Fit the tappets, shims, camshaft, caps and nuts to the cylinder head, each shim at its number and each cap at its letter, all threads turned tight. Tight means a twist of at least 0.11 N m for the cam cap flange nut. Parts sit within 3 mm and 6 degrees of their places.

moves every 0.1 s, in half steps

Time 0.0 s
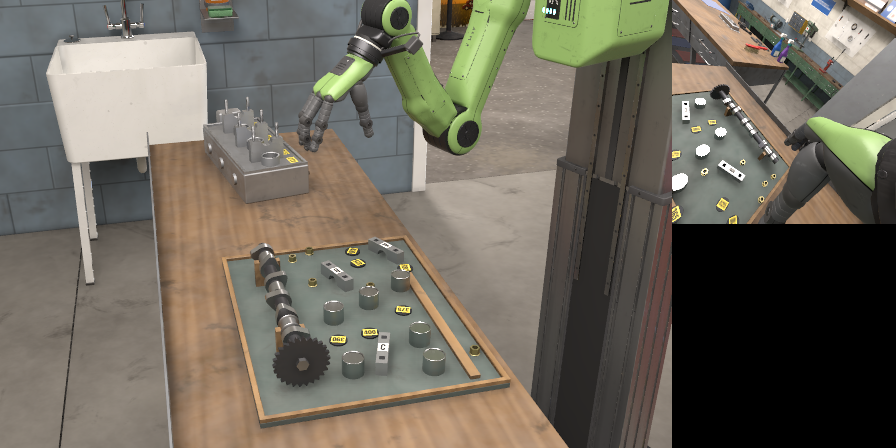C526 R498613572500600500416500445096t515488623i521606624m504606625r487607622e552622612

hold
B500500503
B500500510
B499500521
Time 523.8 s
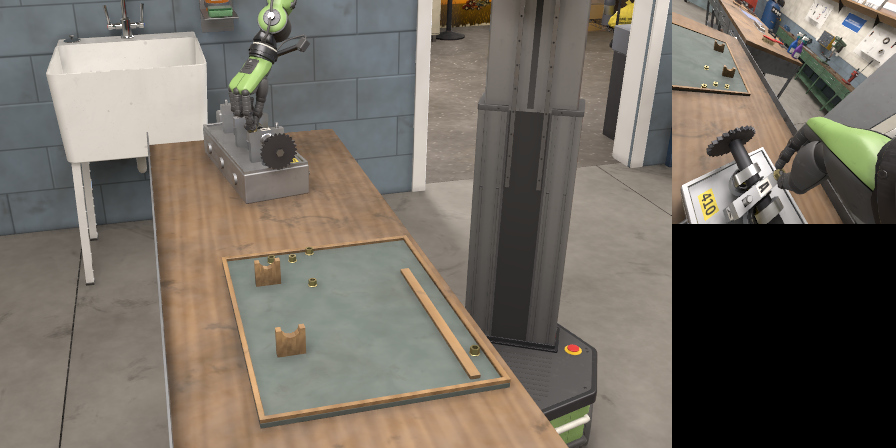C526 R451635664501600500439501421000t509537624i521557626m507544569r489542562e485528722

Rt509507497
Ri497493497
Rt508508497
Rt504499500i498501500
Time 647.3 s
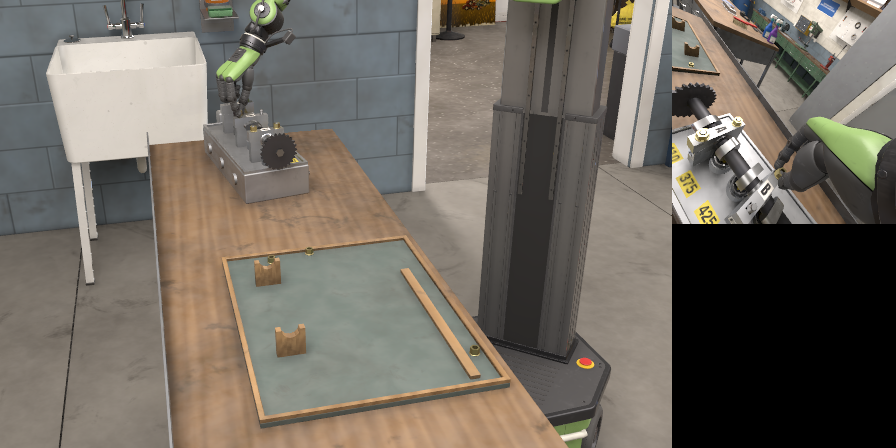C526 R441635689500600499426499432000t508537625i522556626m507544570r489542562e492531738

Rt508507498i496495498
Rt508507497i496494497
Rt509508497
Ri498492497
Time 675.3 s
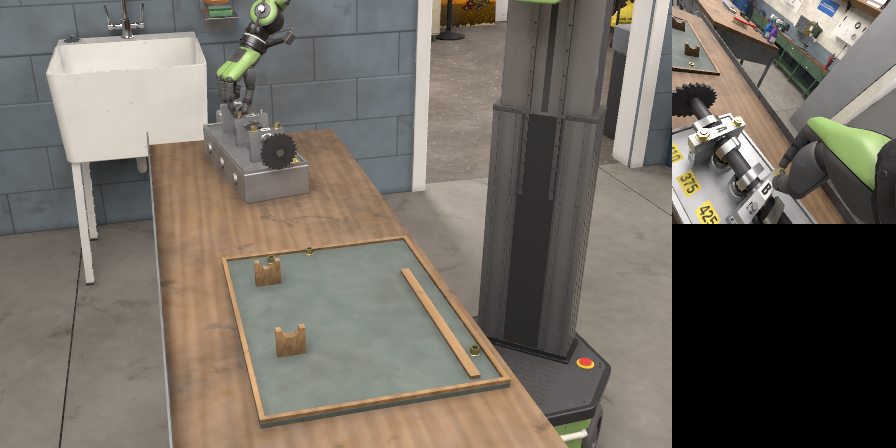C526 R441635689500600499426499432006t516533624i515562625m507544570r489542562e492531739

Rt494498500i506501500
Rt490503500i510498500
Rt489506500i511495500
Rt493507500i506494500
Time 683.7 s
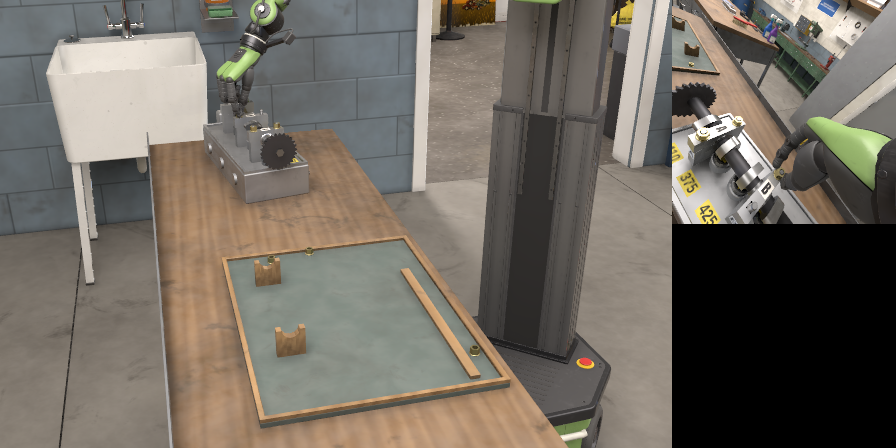C526 R441635689500600499426499432000t505539624i526555625m507544570r489542562e492531738

Rt509506500i496494499
Rt508505500
Rt508505499i497496498
Ri497495498
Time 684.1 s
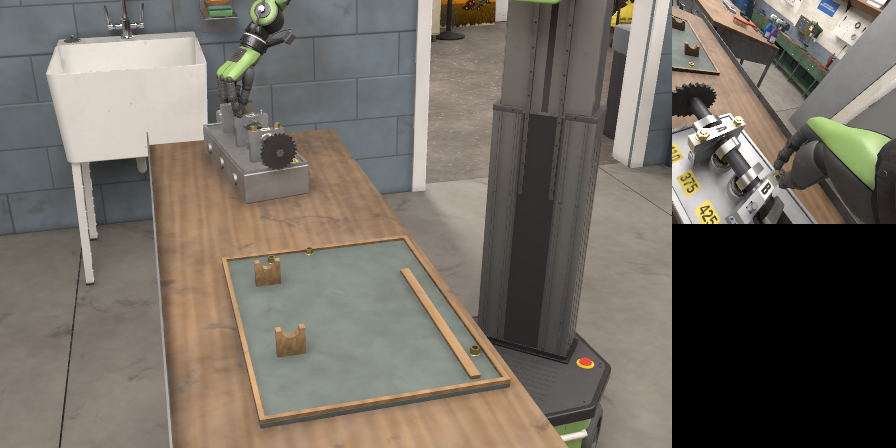C526 R441635689500600499426499432000t507538625i523555626m507544570r489542562e492531738

Rt508506498i496495498
Rt509506497i496494497
Rt509507497i496494497
Rt509508497i497493497
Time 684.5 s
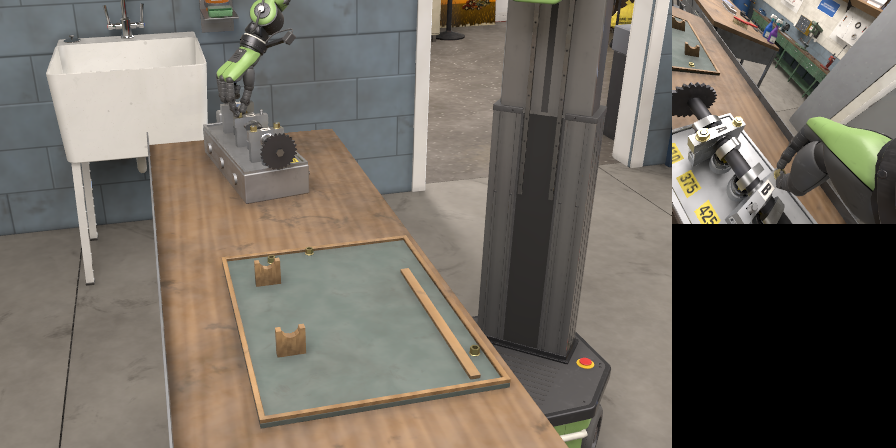C526 R441635689500600499426499432000t512536624i518559626m507544570r489542562e492531738

hold
Rt504500500i499500500
Rt502497500i499502500
Rt502495500i499504500
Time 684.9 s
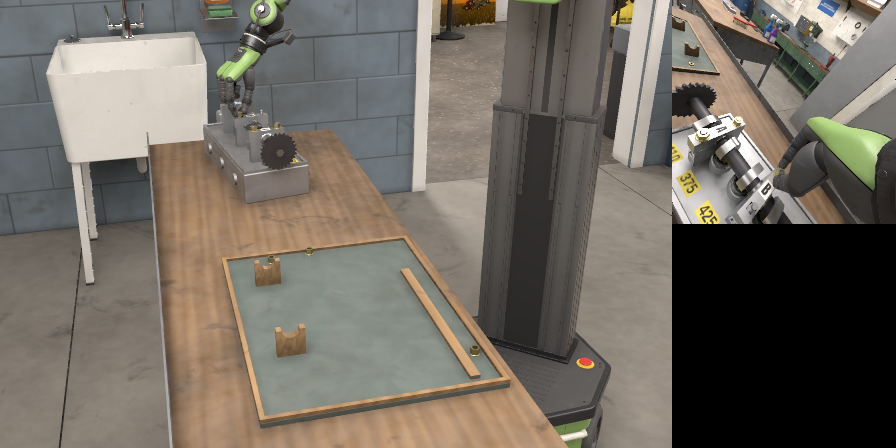C526 R441635689500600499426499432003t515535625i516561626m507544570r489542562e492531738

Rt499496500i501503500
Rt494498500i505501500
Rt489503500i509498500
Rt488506500i510495500
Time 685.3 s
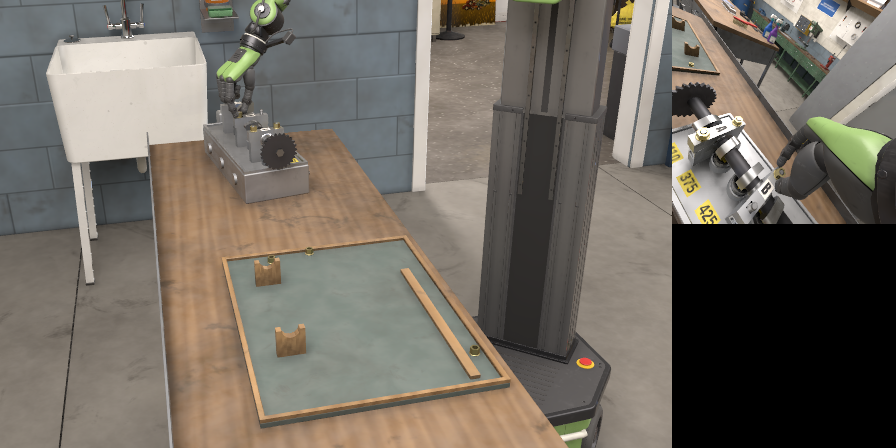C526 R441635689500600499426499432006t508532625i522562626m507544570r489542562e492531738

Rt493507499i507494499
Rt500508499i501493498
Rt506509499i496491498
Rt508508499i495491498
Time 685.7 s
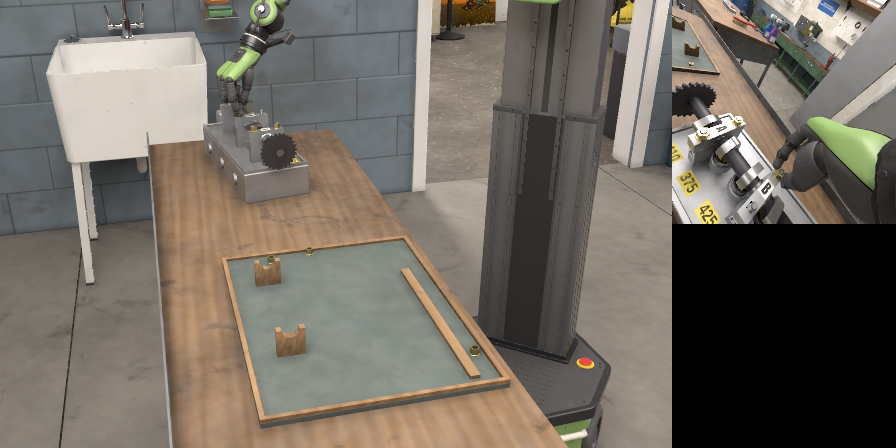C526 R441635689500600499426499432000t505540624i525554625m507544570r489542562e492531738

Rt508505500i497495499
hold
Rt508505499i497496498
Rt509505498
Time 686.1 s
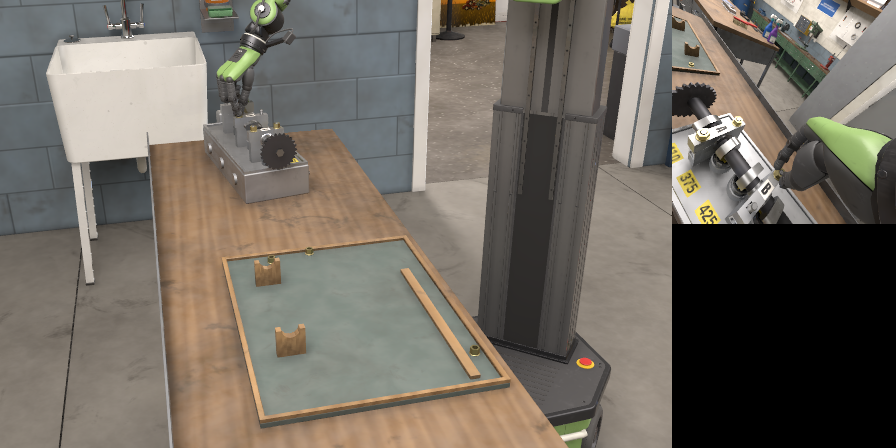C526 R441635689500600499426499432000t507539625i523556626m507544570r489542562e492531738

Rt510505498i496495498
Ri496494498
Rt509507498i496493498
hold
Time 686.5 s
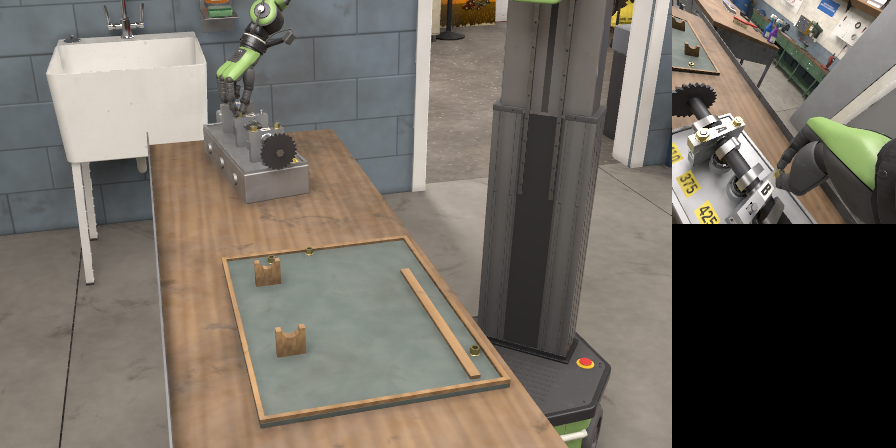C526 R441635689500600499426499432000t512536625i517559626m507544570r489542562e492531738

Rt507509497i499492497
Rt504498500i499501499
Rt503495500i499504499
Rt501495500
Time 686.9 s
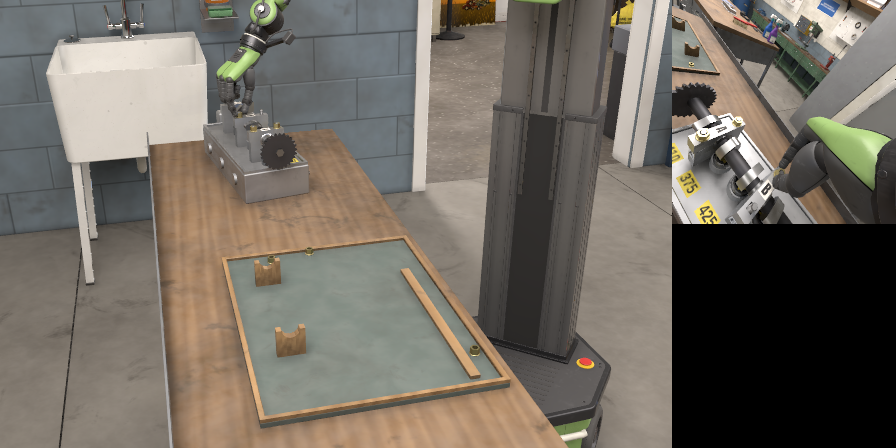C526 R441635689500600499426499432005t516533625i516562626m507544570r489542562e492531738

Rt496497500i503502500
Rt491501500i508499500
Rt488505500i511496500
Rt491507500i509494500
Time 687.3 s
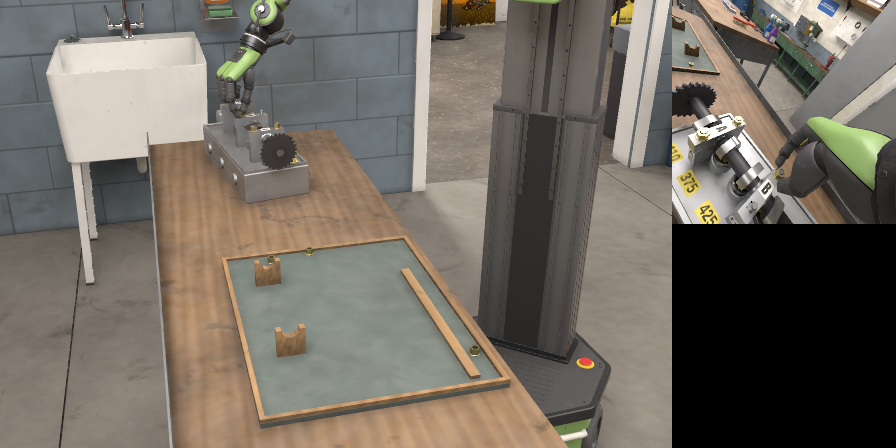C526 R441635689500600499426499432004t506534625i525560626m507544570r489542562e492531738

Rt497507499i503493499
Rt504508499i498492499
Rt507509499i495491498
Rt508505500i496494499
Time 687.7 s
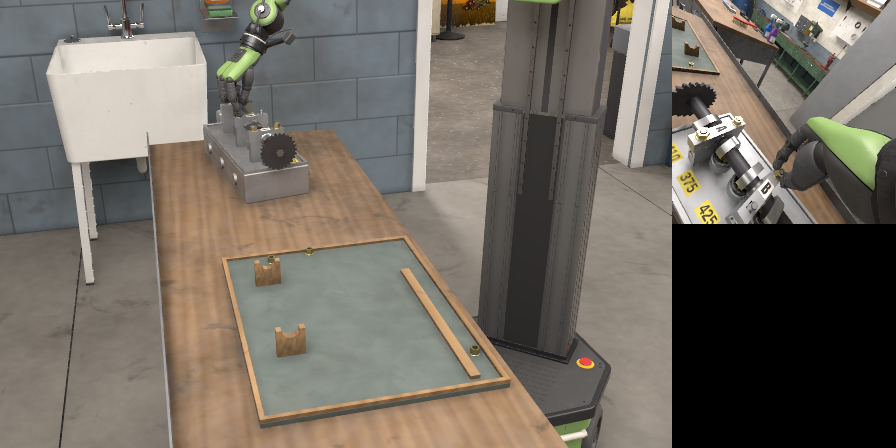C526 R441635689500600499426499432000t506540625i524554626m507544570r489542562e492531738

Ri497496498
Rt508505499i497496498
Ri497496498
Rt509505498i496495498
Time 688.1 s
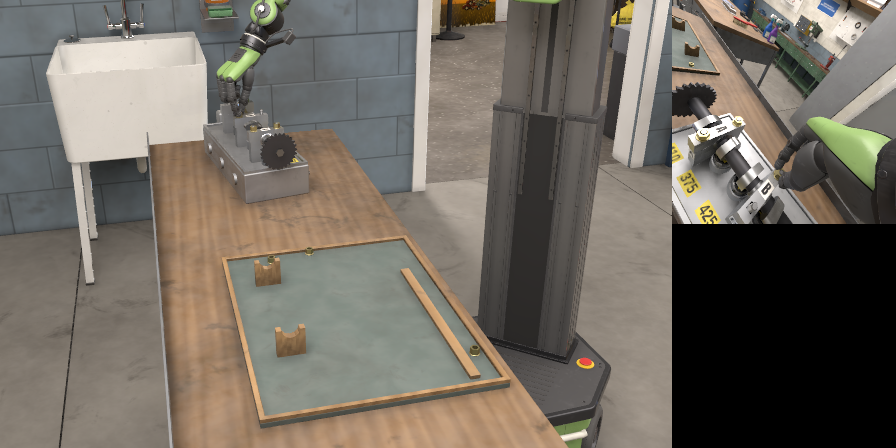C526 R441635689500600499426499432000t507538625i522556626m507544570r489542562e492531738

Rt509506498
Rt509507497i496494497
Rt509508497
Ri498492497
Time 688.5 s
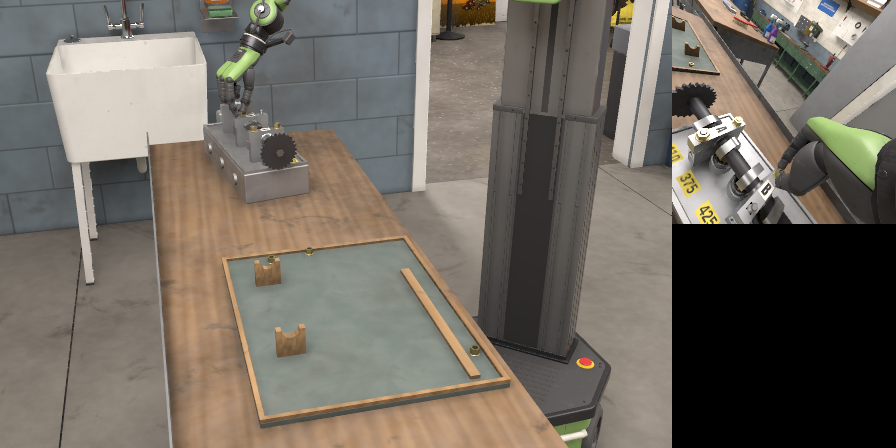C526 R441635689500600499426499432001t513536624i517559626m507544570r489542562e492531738

Rt504499500i498500500
Rt503496500i499503500
Rt502495500i500504500
Rt498496500i502503500
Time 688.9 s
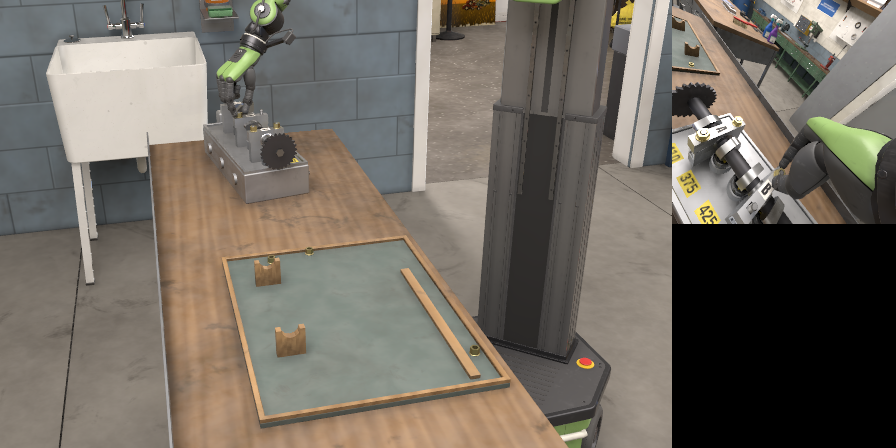C526 R441635689500600499426499432006t516532624i516562626m507544570r489542562e492531738

Rt492499500i506500500
Rt489503500i510497500
Rt489506500i510494500
Rt495507500i506494499
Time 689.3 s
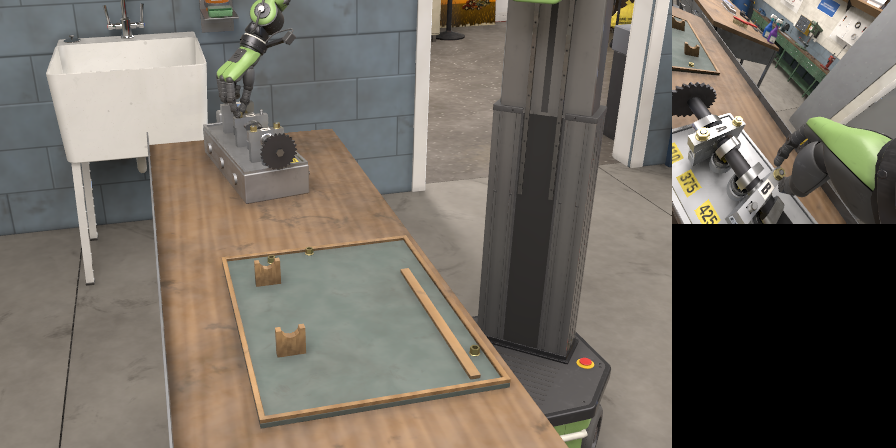C526 R441635689500600499426499432002t504535625i526559626m507544570r489542562e492531738

Rt501508499i499492498
Rt506509499i495491498
Rt507508499i495492498
Rt508505500i497495499
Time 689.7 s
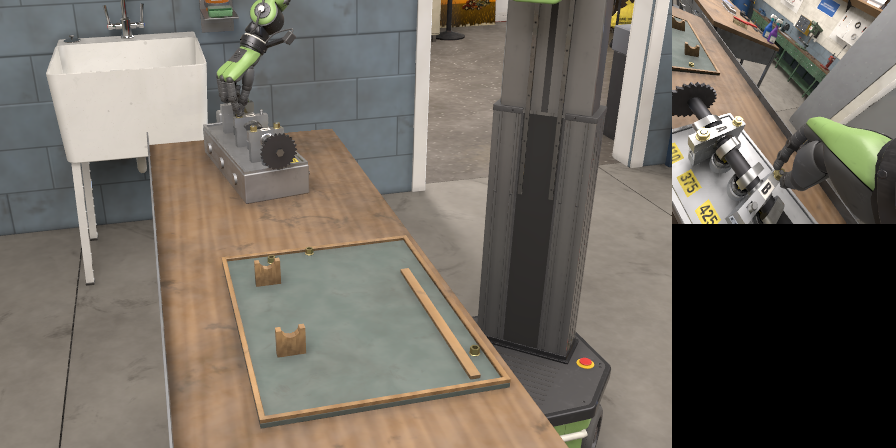C526 R441635689500600499426499432000t506539625i523554625m507544570r489542562e492531738

Rt508505499i498496498
Ri497496498
Rt509505498
Rt509506498i496495498
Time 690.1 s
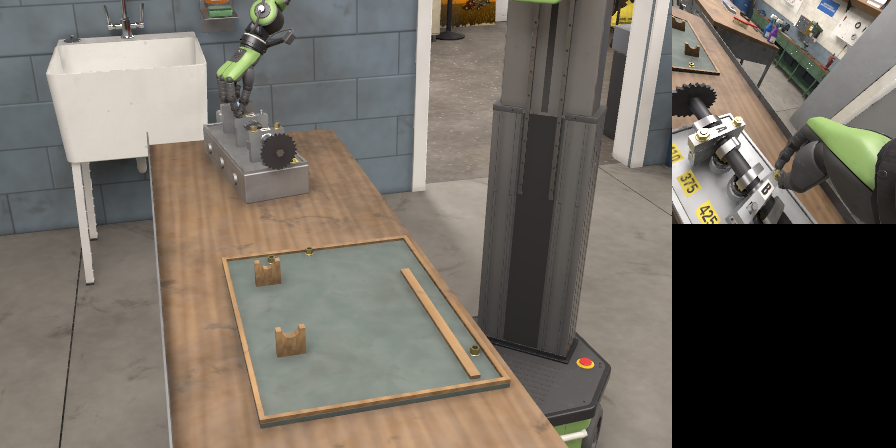C526 R441635689500600499426499432000t508538625i521557626m507544570r489542562e492531738

Rt509506498i496494498
hold
Rt508508497i498492497
hold
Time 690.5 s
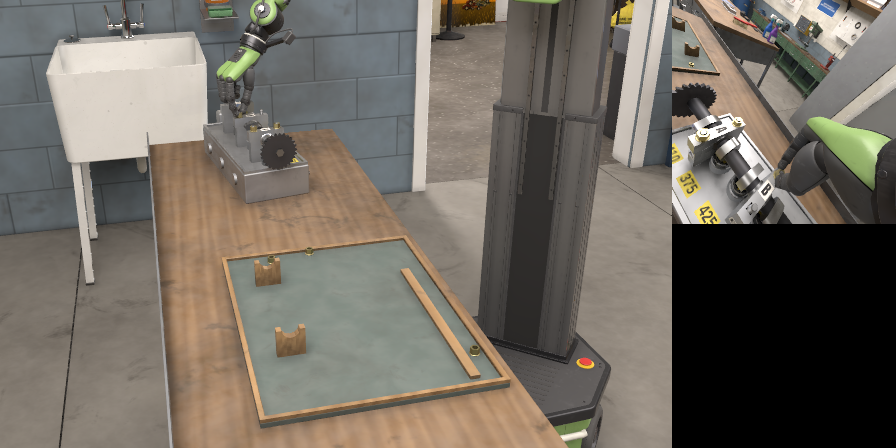C526 R441635689500600499426499432000t513536625i517559626m507544570r489542562e492531738

Rt504498500i499502500
Rt502495500i499504500
Rt500495500i500504500
Rt495497500i504502500
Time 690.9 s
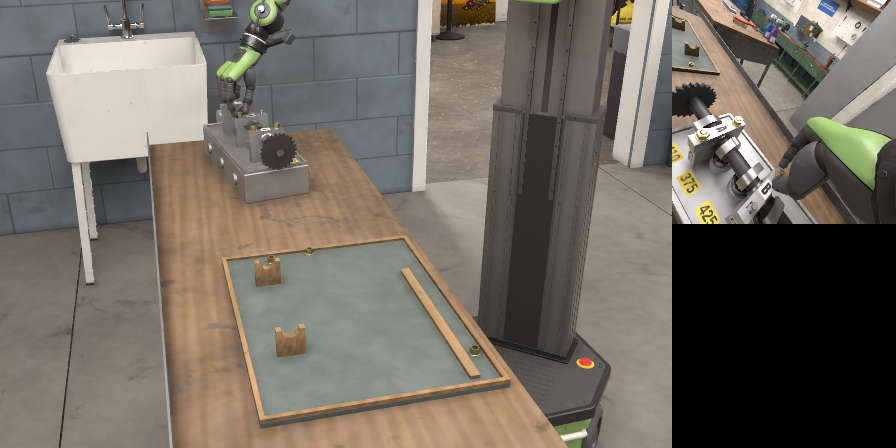C526 R441635689500600499426499432007t515532624i516562626m507544570r489542562e492531738

Rt490501500i509499500
Rt489505500i511495500
Rt492507500i508494499
Rt499508500i502493499
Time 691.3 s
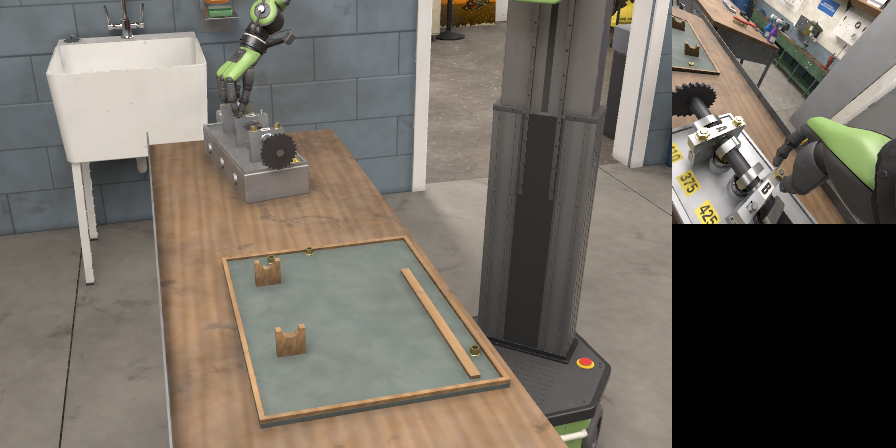C526 R441635689500600499426499432000t504536625i527558626m507544570r489542562e492531738

Rt505509499i497492498
Rt508509499i495491498
Rt508505499i496495498
hold
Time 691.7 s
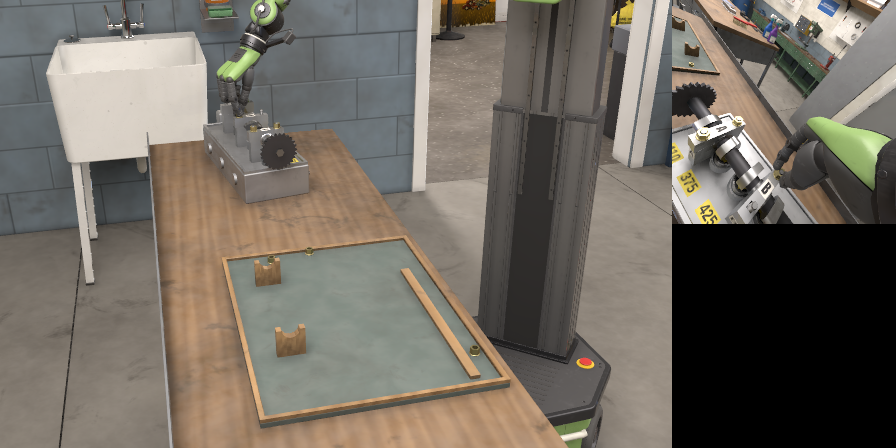C526 R441635689500600499426499432000t506540625i524554625m507544570r489542562e492531738

Rt508505499i497496498
Ri496496498
Rt509506498
Rt509506498i496495498
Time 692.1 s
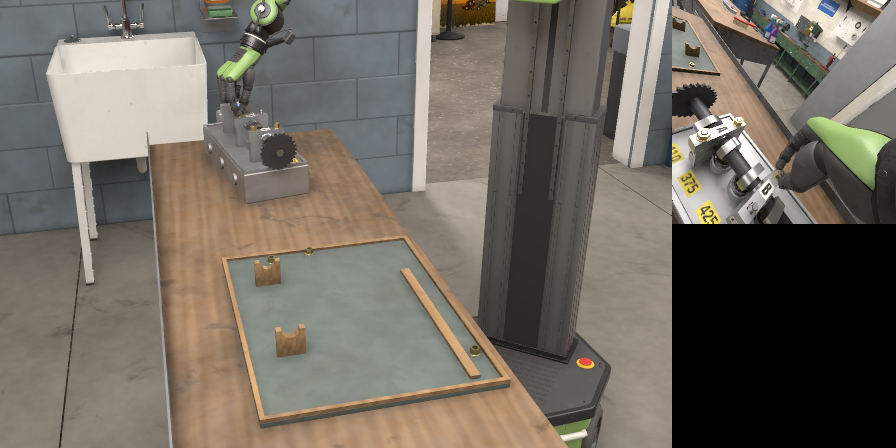C526 R441635689500600499427499432000t508537625i520556625m507544570r489542562e492531738

Rt510507497i497494498
Ri497494498
Rt509508498
Rt502497500i498503500
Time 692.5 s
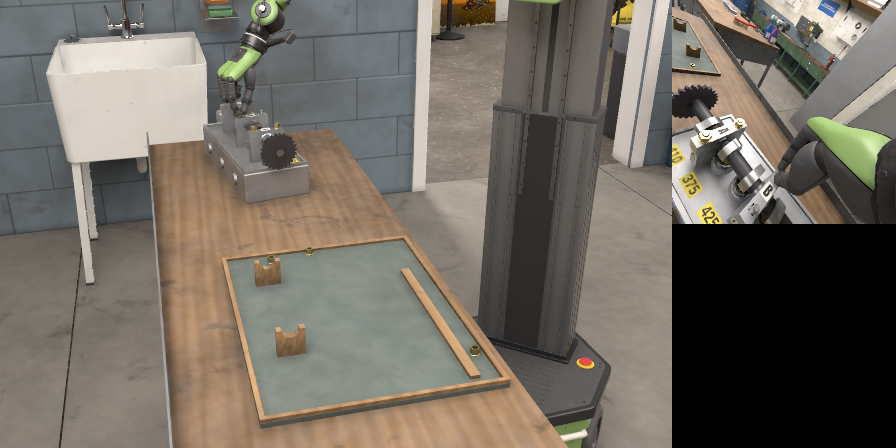C526 R441635688500600499427499432000t516539624i517557625m507544570r489542562e492531738

Rt501493500i499506500
Rt500493500i499507500
Rt496495500i502504500
Rt492499500i507500500
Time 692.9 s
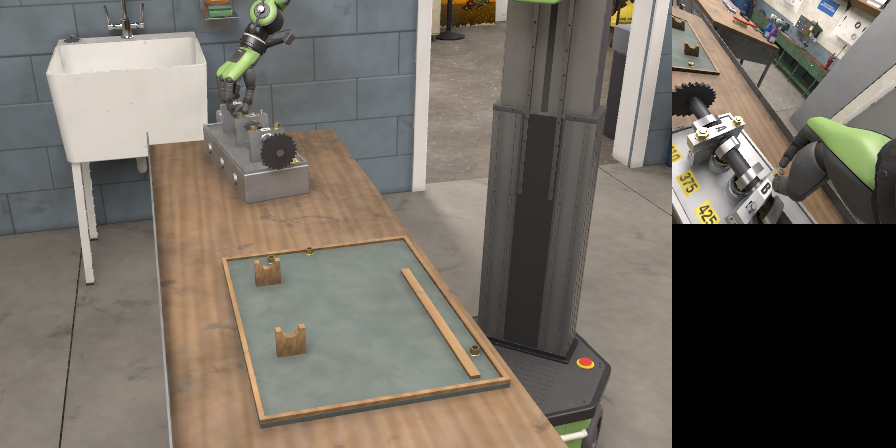C526 R441635689500600499426499432007t514532624i517563625m507544570r489542562e492531738

Rt488504500i510496500
Rt490506500i510495500
Rt495507500i504494500
Rt503508500i499492499
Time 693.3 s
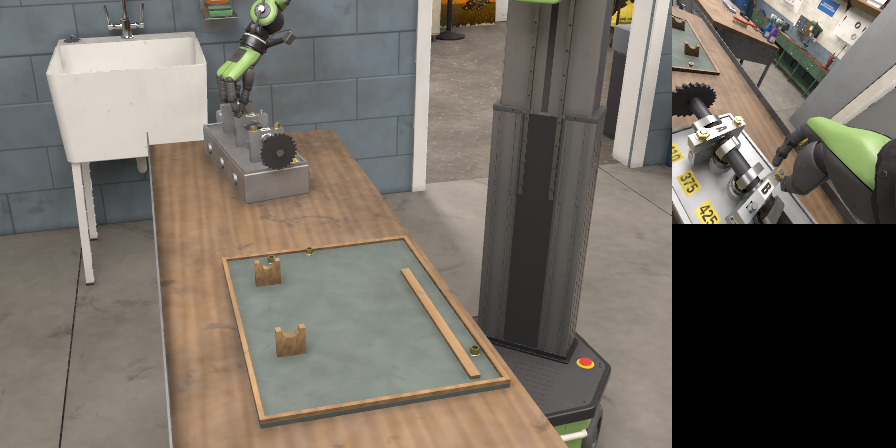C526 R441635689500600499426499432000t503537624i527557625m507544570r489542562e492531738

Rt507509499i495491498
Rt509506500
hold
Ri497495498
Rt508505499i497495498
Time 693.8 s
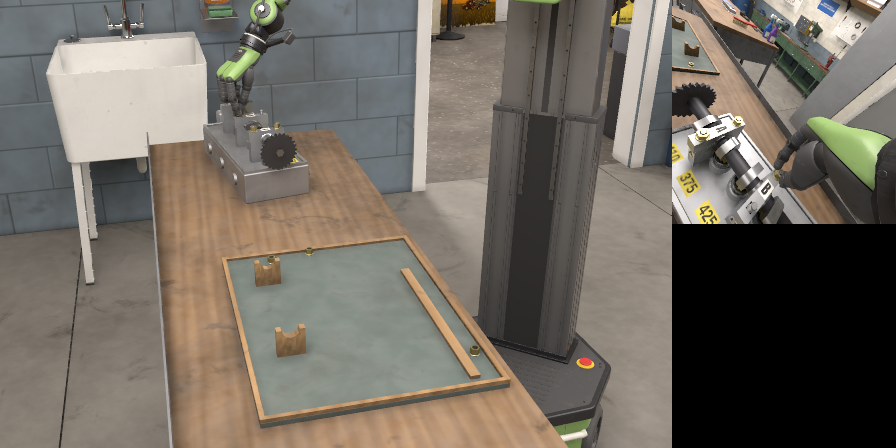C526 R441635689500600499426499432000t507539625i523555625m507544570r489542562e492531738

Ri496495498
Rt510505498i496495498
Ri496494498
Rt511506498i497494498
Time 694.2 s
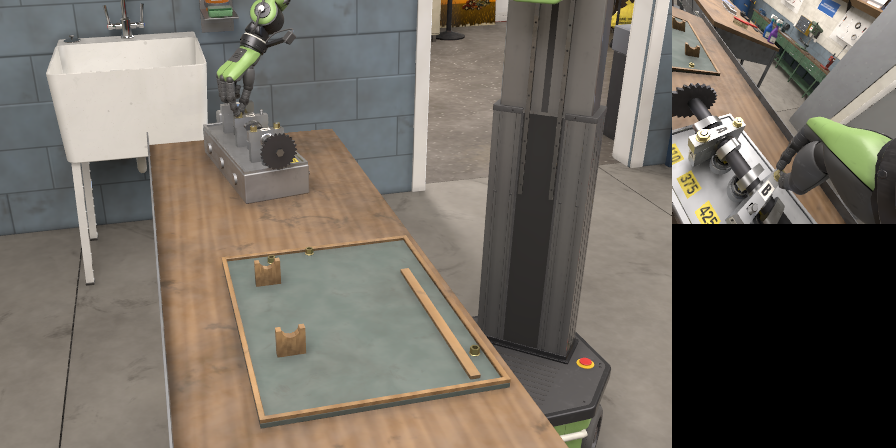C526 R441635689500600499427499432000t508538624i518557626m507544570r489542562e492531738

hold
Rt508498500i498502500
Rt507495500i498505500
Rt504493500i498507500
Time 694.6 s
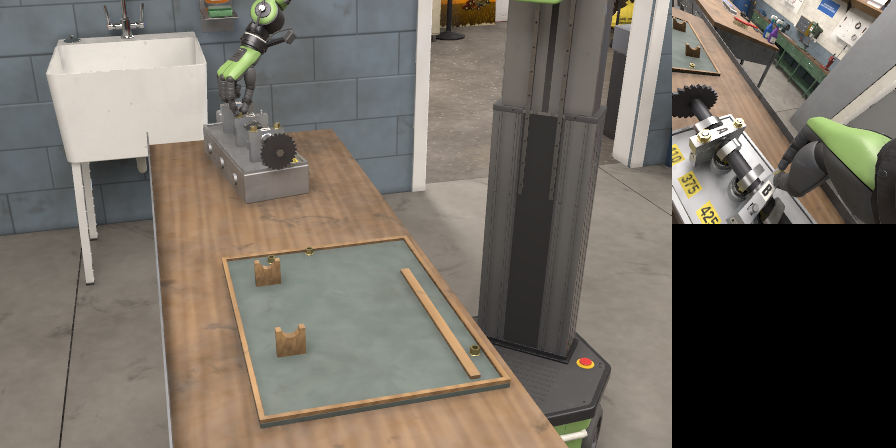C526 R441635689500600499427499432002t516535624i516560626m507544570r489542562e492531738

Rt499495501i500505500
Rt493498501i505501500
Rt489502500i510497500
Rt489506500i511495500
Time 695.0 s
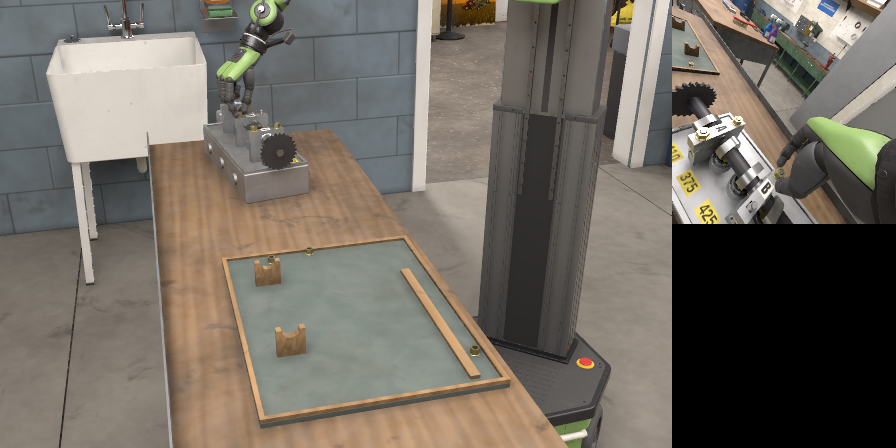C526 R441635689500600499426499432006t508533625i523561626m507544570r489542562e492531738

Rt494507499i507494499
Rt500508499i501493499
Rt505509499i496491498
Rt507508499i495491498
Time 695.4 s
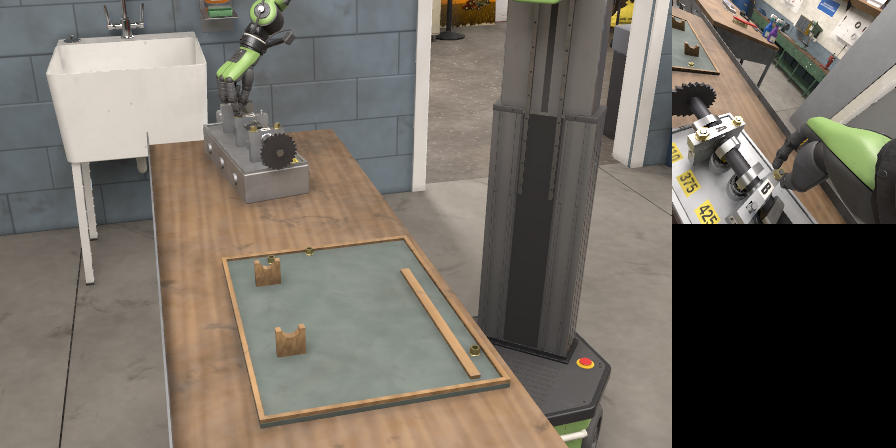C526 R441635689500600499426499432000t506540624i525555625m507544570r489542562e492531738

Rt507505500i496495499
Rt508504499
Ri497495498
Rt508505498i496495497
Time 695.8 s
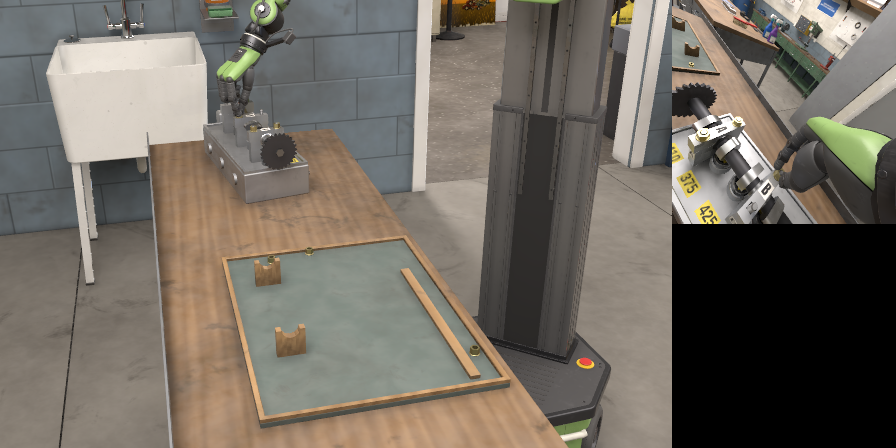C526 R441635689500600499426499432000t507539624i523555626m507544570r489542562e492531738

Rt509505498
Ri496495497
Rt510506498i497494498
hold
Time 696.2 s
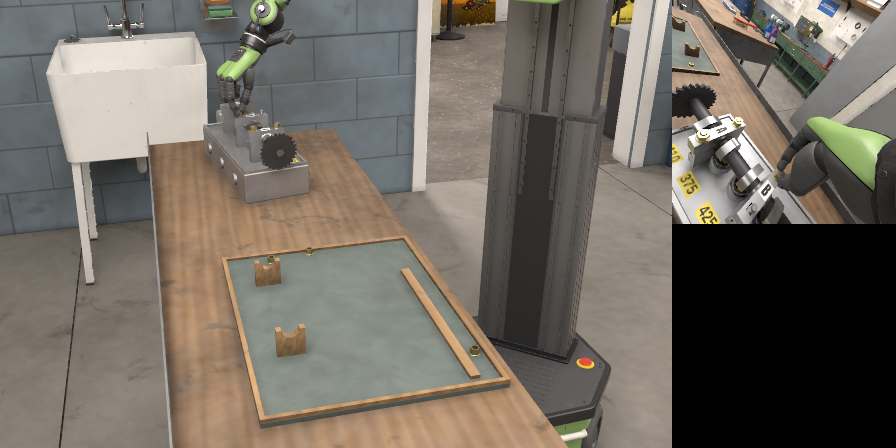C526 R441635689500600499427499432000t510538624i518556625m507544570r489542562e492531738

hold
Rt505496501i498505501
Rt502490502i498509501
hold
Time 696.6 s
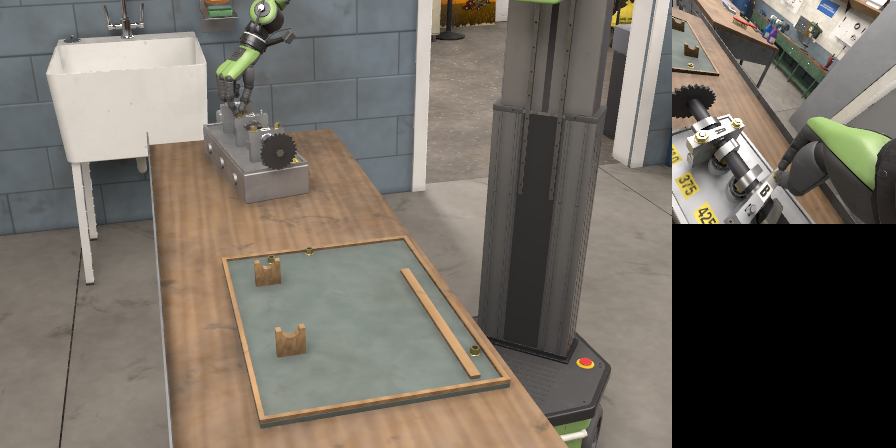C526 R441634689499600499426499432000t515540623i516560625m507544570r489542562e492531738

Rt497491502i503505501
Rt492493502i508500500
Rt489496502i511496500
Rt489498502i508494500
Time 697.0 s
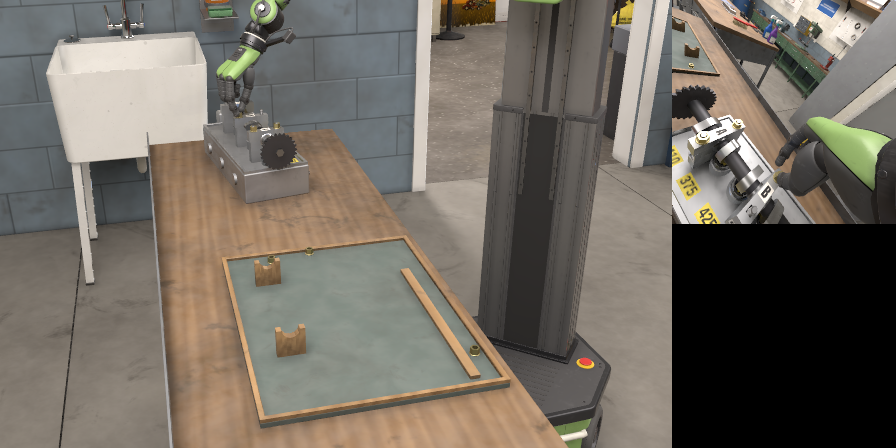C526 R441634688499600499426499432000t511540623i523561626m507544570r489542562e491530738

Rt494500501i503493499
Rt501502500i498492498
Rt507508499i496491497
Rt508505500i496494499
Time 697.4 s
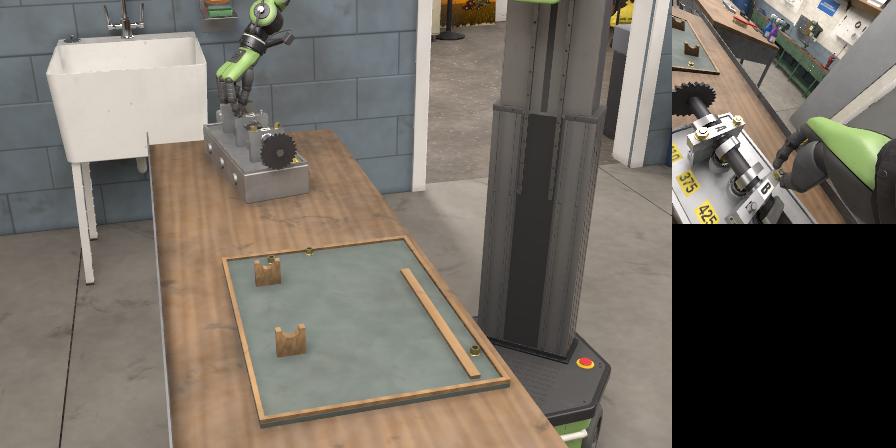C526 R441635689500600499426499432000t506539624i525555625m507544570r489542562e492531738

hold
Rt507505499i496495498
Rt507505498
Rt508505498i496495497
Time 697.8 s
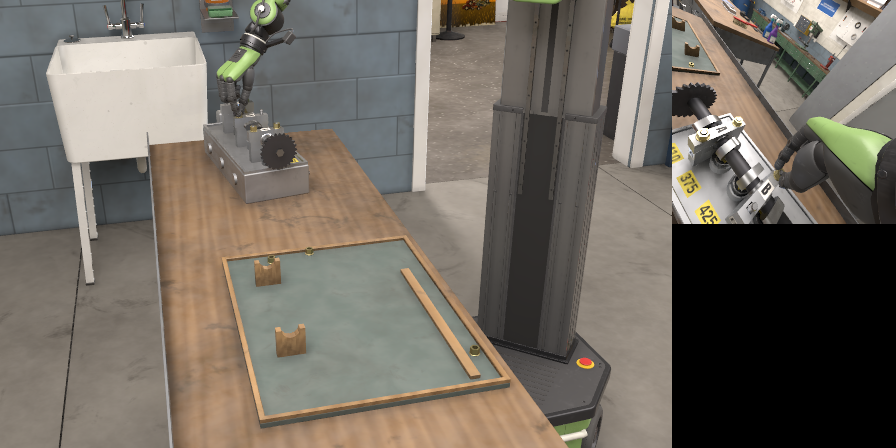C526 R441635689500600499426499432000t507539624i522556626m507544570r489542562e492531738

Rt509506498i496494497
Rt510506498
Ri497493498
Rt510507498
